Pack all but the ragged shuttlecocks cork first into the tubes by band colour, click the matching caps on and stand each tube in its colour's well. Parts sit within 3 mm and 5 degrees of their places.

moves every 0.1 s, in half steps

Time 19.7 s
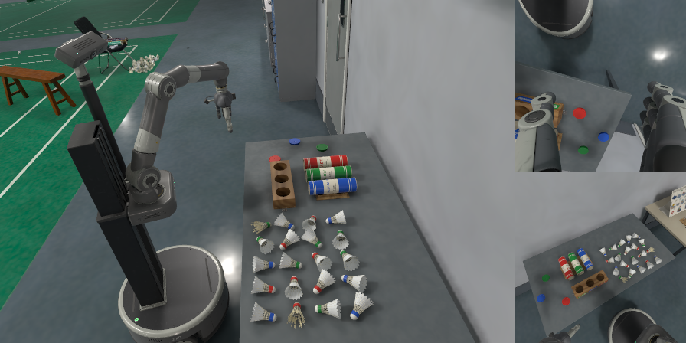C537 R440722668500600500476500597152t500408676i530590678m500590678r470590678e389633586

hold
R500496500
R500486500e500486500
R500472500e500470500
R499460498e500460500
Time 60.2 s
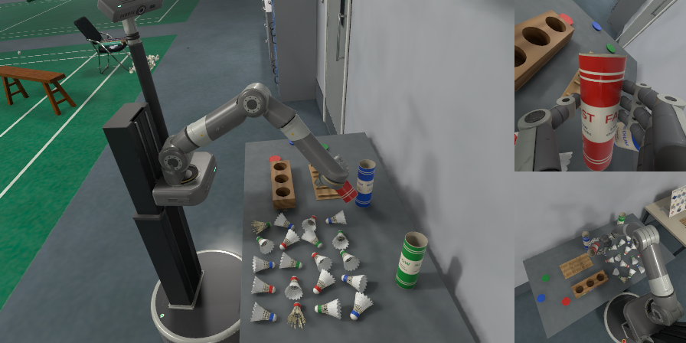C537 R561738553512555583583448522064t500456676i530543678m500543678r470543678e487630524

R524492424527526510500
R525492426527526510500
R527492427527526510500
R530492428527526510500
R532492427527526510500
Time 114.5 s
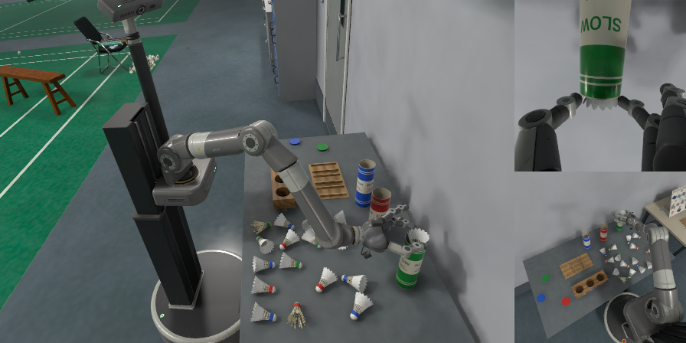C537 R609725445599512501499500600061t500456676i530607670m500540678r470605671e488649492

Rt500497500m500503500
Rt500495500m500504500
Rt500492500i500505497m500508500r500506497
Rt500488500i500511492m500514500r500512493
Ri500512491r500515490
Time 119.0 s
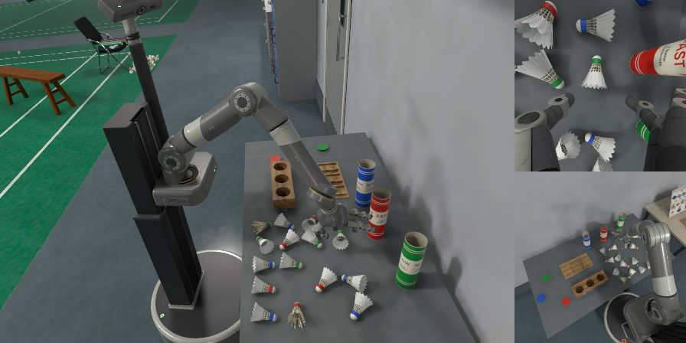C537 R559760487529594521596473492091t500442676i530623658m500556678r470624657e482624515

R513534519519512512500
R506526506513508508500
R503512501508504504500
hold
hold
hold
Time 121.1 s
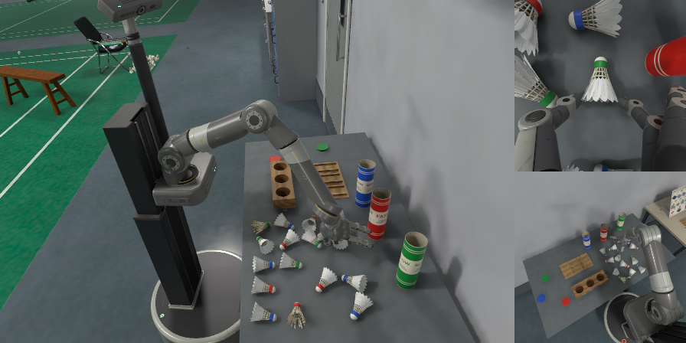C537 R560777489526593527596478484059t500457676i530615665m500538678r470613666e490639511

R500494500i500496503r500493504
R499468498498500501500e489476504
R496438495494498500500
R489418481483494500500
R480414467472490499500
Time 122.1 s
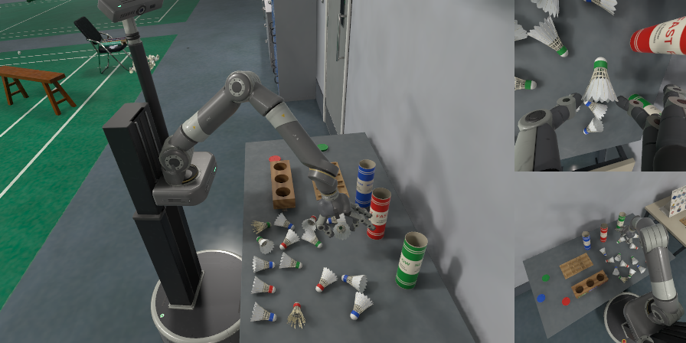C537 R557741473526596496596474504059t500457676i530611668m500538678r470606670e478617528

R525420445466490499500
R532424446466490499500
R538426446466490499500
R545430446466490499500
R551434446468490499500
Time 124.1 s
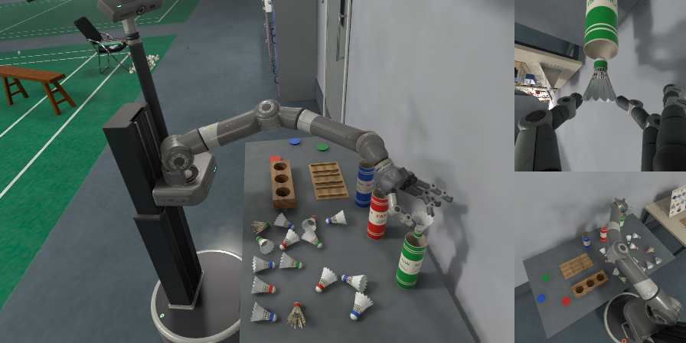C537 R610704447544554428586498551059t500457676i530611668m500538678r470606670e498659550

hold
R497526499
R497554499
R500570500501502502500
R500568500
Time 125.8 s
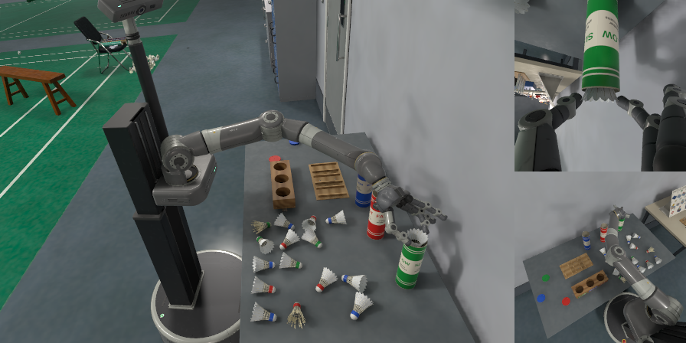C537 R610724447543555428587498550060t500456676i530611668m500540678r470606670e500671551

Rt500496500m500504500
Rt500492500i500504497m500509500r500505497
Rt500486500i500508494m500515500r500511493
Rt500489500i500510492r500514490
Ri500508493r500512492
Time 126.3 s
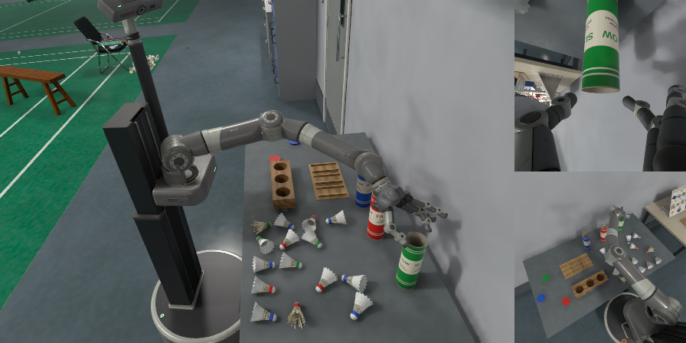C537 R610724447543555428587498550086t500444676i530619662m500553678r470615664e500671551

Ri500505495r500509493
Ri500505496
Ri500503497
hold
Ri500505496r500501499
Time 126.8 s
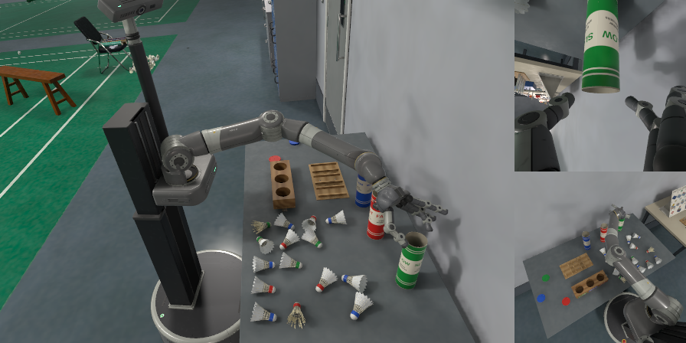C537 R610724447543555428587498550091t500442676i530619662m500556678r470624658e500671551

R500498500i500505496
R500496500
R496482501504498501500i500504496
R491458503510498503500e492438490
R465450510515498505500e484412501
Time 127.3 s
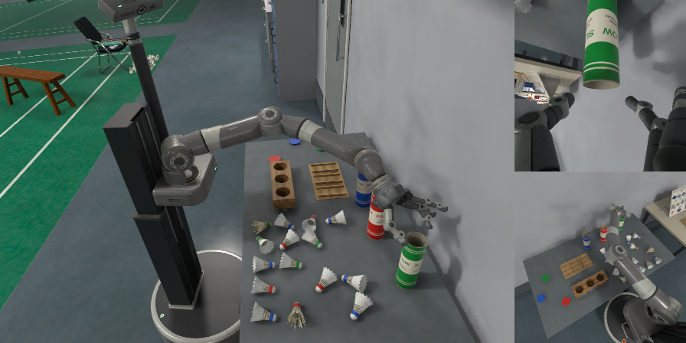C537 R609720447543557430586497551091t500442676i530624658m500556678r470624657e499665550

R431470522519498506500e468396524
R409496532521496505500
R404510534522496507500
R403516532522498509500
R405520531522498509500
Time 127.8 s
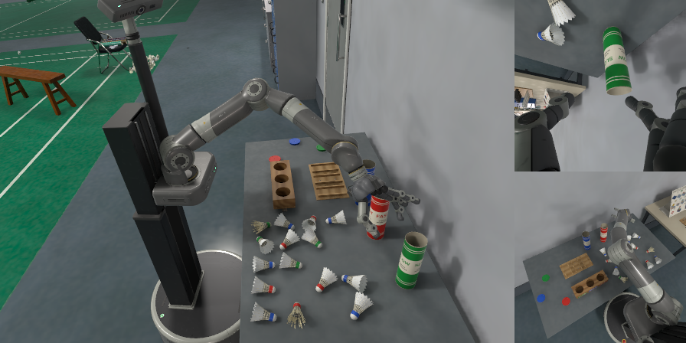C537 R586718455542571444584492553091t500442676i530625657m500556678r470625657e488636556

R405522531522496507500e449412482
R405524531522496507500e447416474
R405526531520498510500e449426469
R407528530520498510500e450434465
R406528529522498507500
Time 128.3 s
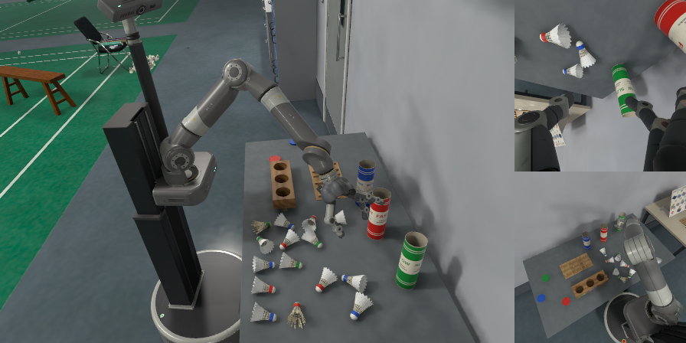C537 R560725465538583460583488555091t500442676i530625657m500556678r470625657e473614549

R406528529522498507500
R406530529522498509500
R408532528522496509500
R408532528522496507500
R406534529522498507500
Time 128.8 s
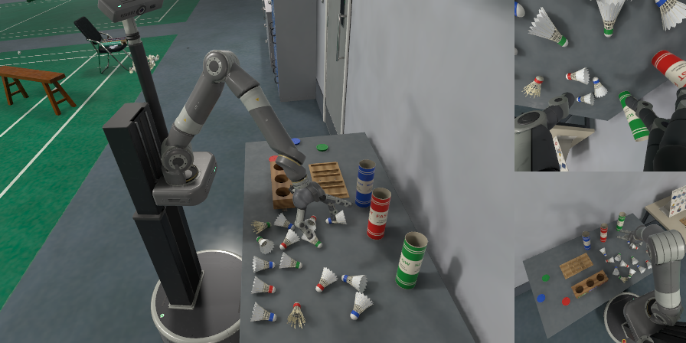C537 R534734473534591478582483555091t500442676i530625657m500556678r470625657e460601537

R408536528522498509500e463474447
R411536529522496509500e466480446
R410538527523496507500e473486452
R408540528522496507500e480492456
R410542527522498507500e490498459
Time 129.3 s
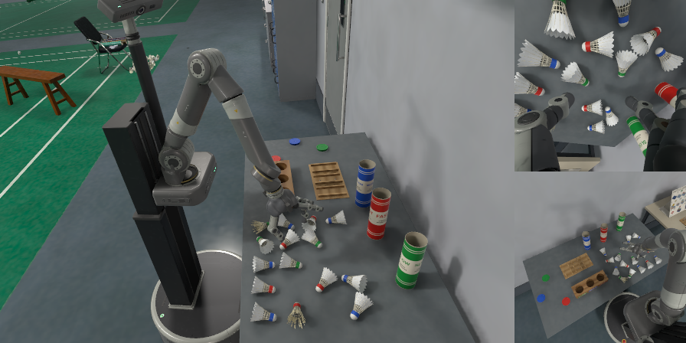C537 R509744482528596497581478554091t500442676i530625657m500556678r470625657e451596523

R412544528522498507500e498504458
R414548528522496507500
R418554526522496507500
R435556521520496508500
R462556511517498507500
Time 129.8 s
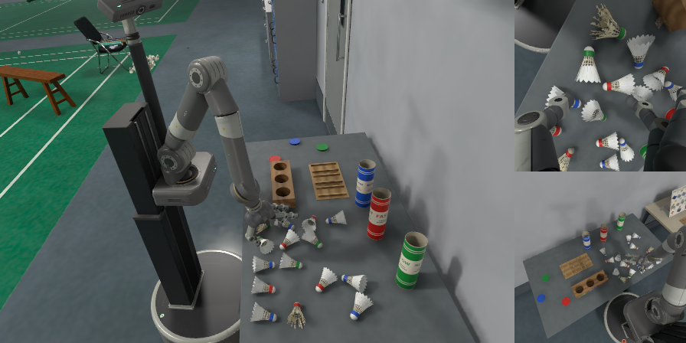C537 R487758490522596517581473552091t500442676i530625657m500556678r470625657e454600511

R484544503512498504500
R492526501
R496510501
hold
hold
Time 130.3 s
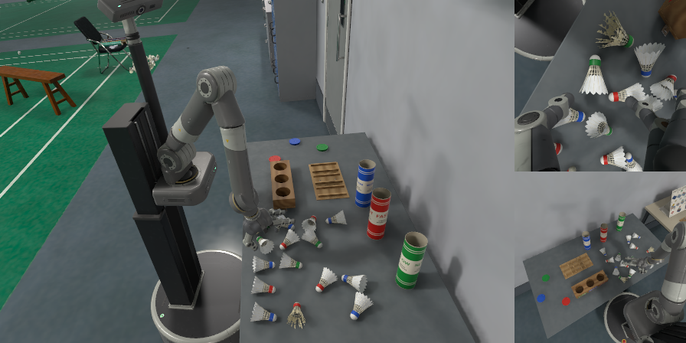C537 R484764491520595522581471551091t500442676i530625657m500556678r470625657e459605505

R499528498t500503500m500496500
R498554501t500511500m500488500
R500558500500498500500
R500544500500498500500t500511500m500488500
R498524501t500511500m500488500
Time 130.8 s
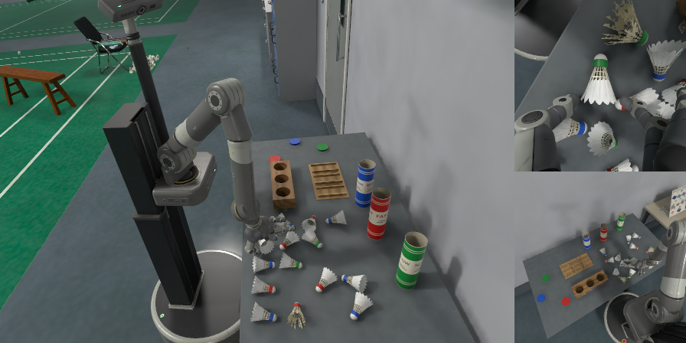C537 R484776491519596522581471552070t500451676i530625657m500544678r470625657e467614498

Rt500511500m500488500
Rt500503500m500497500
Rt500501499i500498502m500497499r500498502
Rt500501499i500493506m500496498r500493506
Rt500505499i500493506m500492498r500493506
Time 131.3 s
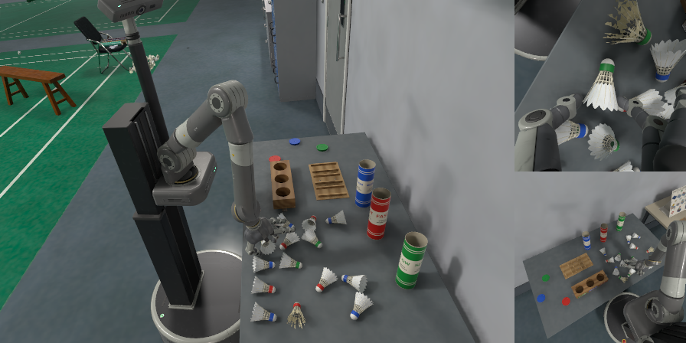C537 R484777491520596522581471552058t500457676i530623659m500538678r470623659e467614498

Ri500492506r500492506
Ri500492506m500494499r500492506
Ri500492506r500492506
Ri500492505r500492505
R500494500i500493504
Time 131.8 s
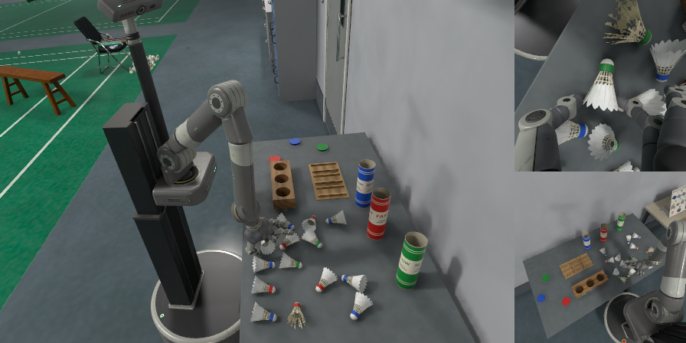C537 R484777491520596522581471552057t500457676i530610668m500537678r470610668e467614498

R500466500499498498500
R502436499496496495500i500498502r500498501
R519418493492492488500
R540414486490486482500
R556422478488484479500
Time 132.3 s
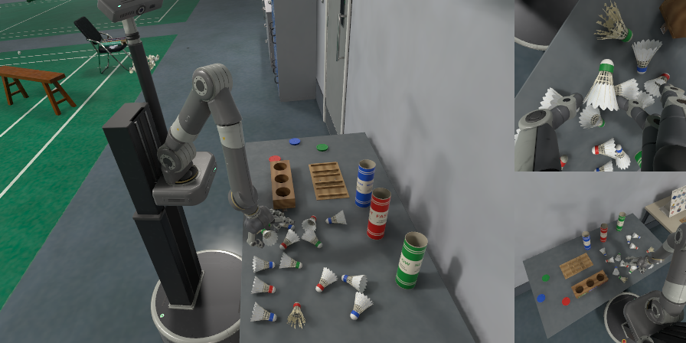C537 R489760489527595518574468559057t500457676i530606671m500537678r470606670e455601507

R567430474488482479500i500500499r500499501
R574436474486482479500
R579438472486484477500
R581442470488484477500i500500501
R580446468488484477500
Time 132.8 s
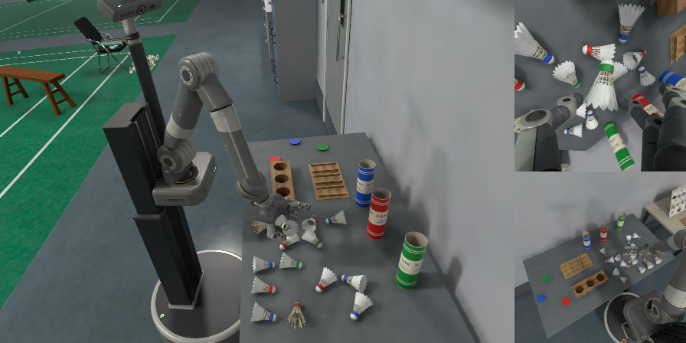C537 R510741482543589513556462574057t500457676i530606670m500537678r470605671e446595511

R580450468486484477500
R582448469486484477500i500501499
R584450468488484477500i500503498
R586454466488484477500
R586456466488486477500i500500499
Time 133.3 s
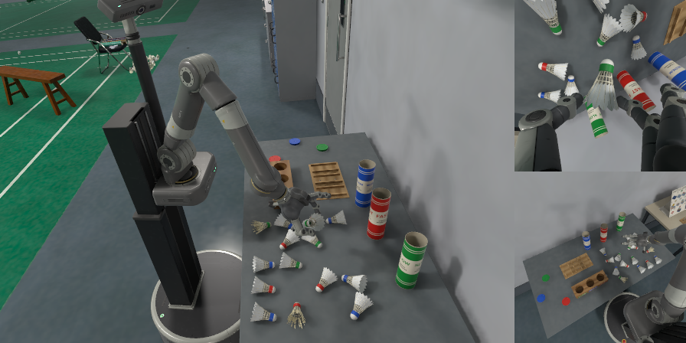C537 R533728473559580510535463586057t500458676i530608670m500537678r470605671e447596510

R586456468486486477500i500500499
R586456468486484477500i500499500
R586458466488484477500i500498501
R587462465487484475500
R587462465487484475500
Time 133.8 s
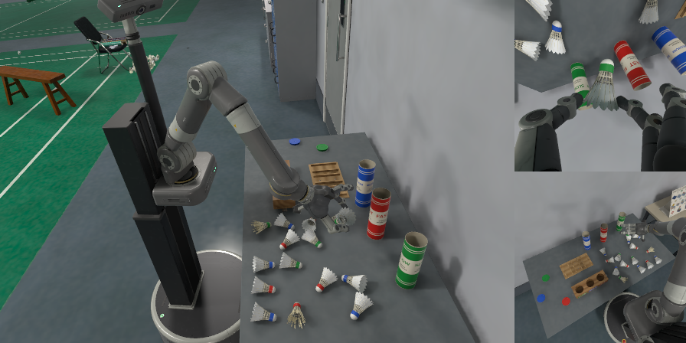C537 R558716464573567511514469594057t500458676i530606670m500537678r470605671e453602504

R587464465486484477500
R589464465486484477500
R591466464487484475500
R589468463487486475500
R591472462488486477500
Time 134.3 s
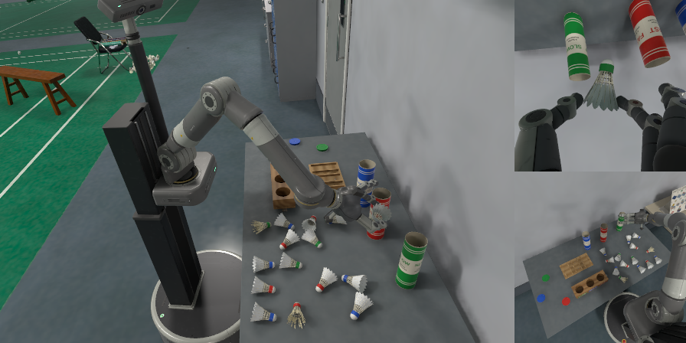C537 R583706454584553516493481598057t500458676i530605671m500537678r470605671e463612495

R593474463488484477500
R593480463488484477500
R589490465488486477500
R567510472488488479500
R541528484490490484500
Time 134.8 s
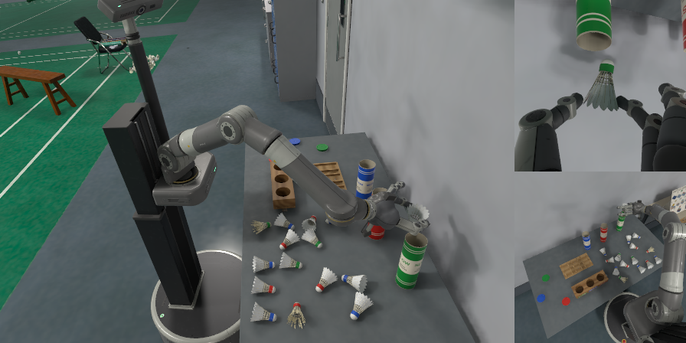C537 R607702445589538524476495597057t500458676i530605671m500537678r470605671e475633484

R520524491496496489500
R507512495
R502504499499500498500
R500502500499500498500
R500502500
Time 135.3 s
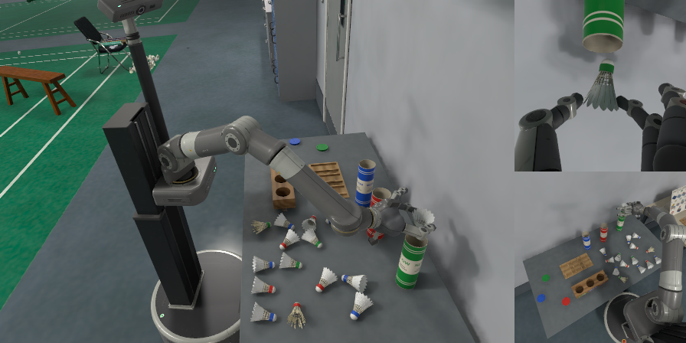C537 R609705444591534525473499596057t500458676i530605671m500537678r470605671e476639481

hold
R501504502
R501526502
R501552502
R501568502
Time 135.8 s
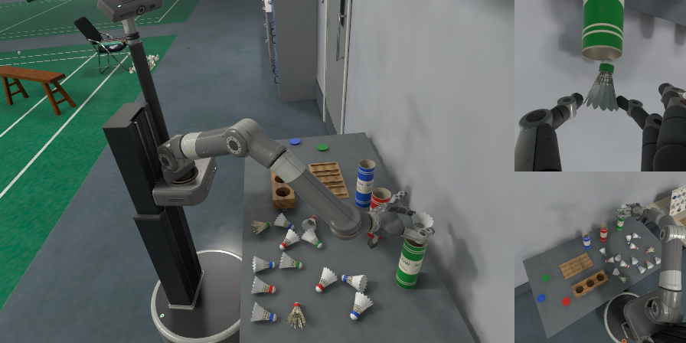C537 R609711444591534525474499596057t500458676i530605671m500537678r470605671e477641480

R500568500
R498556501
R498540501
R500524500
R499514498
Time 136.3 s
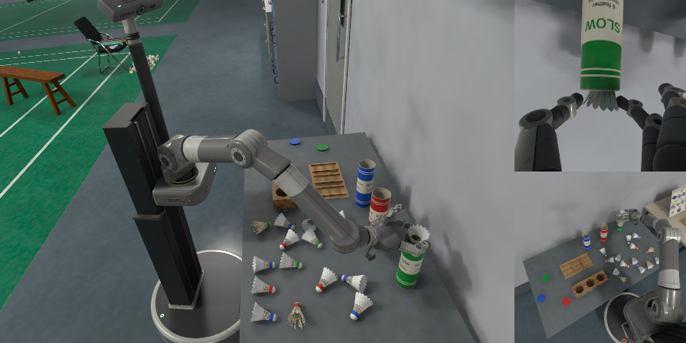C537 R610724445591534525474499596057t500458676i530605671m500537678r470605671e480649478

hold
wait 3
Rt500503500m500496500
Rt500501500m500499500
R500498500t500499500m500501500
Rt500498500m500502500
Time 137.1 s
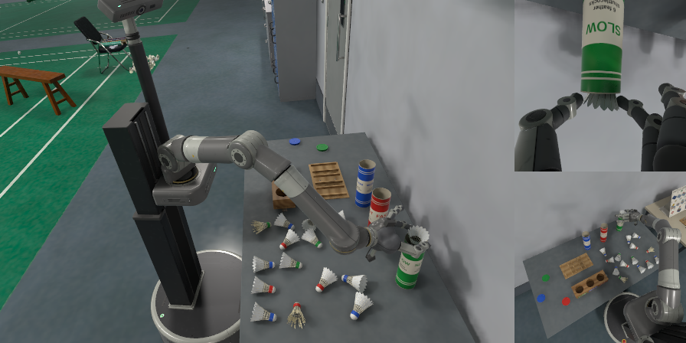C537 R609725444591534525474499596058t500457676i530605671m500539678r470605671e480650478

Rt500496500m500503500
Rt500495500m500504500
Rt500488500i500509494m500513500r500509494
Rt500487500i500513491m500515500r500514490
Ri500515489r500515489
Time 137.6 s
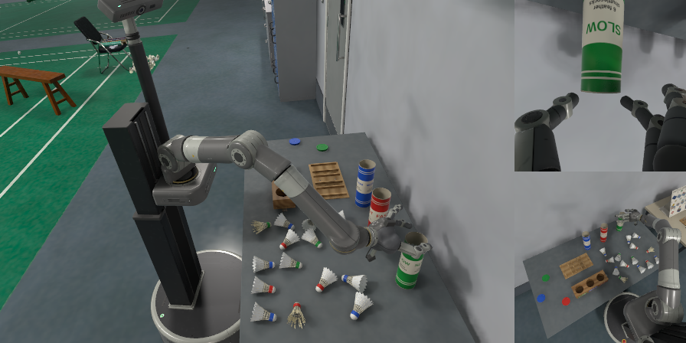C537 R610725444591534525474499596079t500447676i530612666m500550678r470612667e480650478

Ri500511492r500511492
Rr500507495
Ri500504497
Rm500501500r500501499
hold
Ri500501499r500502498
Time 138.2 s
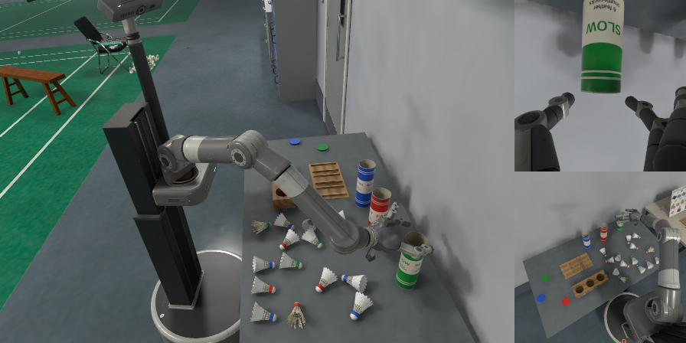C537 R610725444591534525474499596091t500442676i530624658m500556678r470623659e480650478

R500498500
R500492500499498503500
R498470501495494510500r500503497
R490452501491490518500
R462462507491486524500
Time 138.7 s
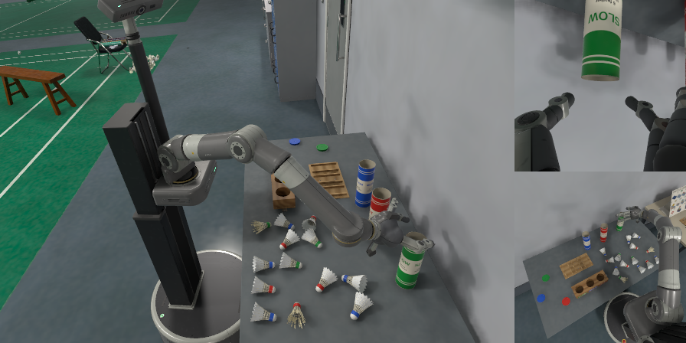C537 R607718445586543528468500595091t500442676i530624657m500556678r470622659e480646480

R431490509491484529500
R418516507489482529500
R419530509489482529500
R424538512490482531500
R426540511490482531500
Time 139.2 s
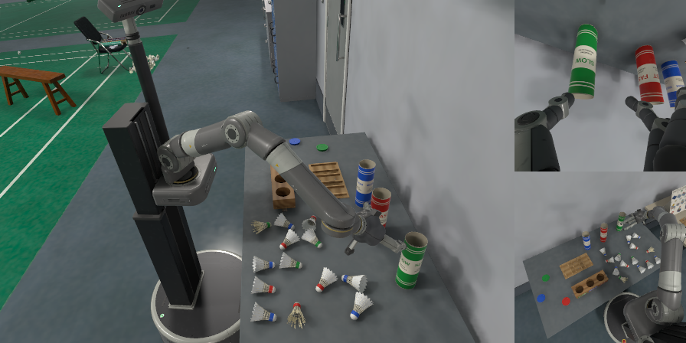C537 R586724447566567535454499589091t500442676i530625657m500556678r470622659e477635485

R425544509490482531500
R426546511490482531500
R427550511490482531500
R430552512490482531500
R430554512490482531500
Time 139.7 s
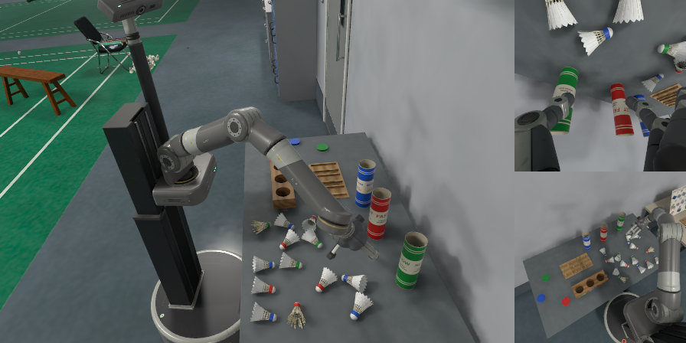C537 R565738450539585535441493581091t500442676i530625657m500556678r470622659e479634490

R432556511488482532500
R434560510488482532500
R438562511489482529500
R442566510489482529500
R450570509489482529500
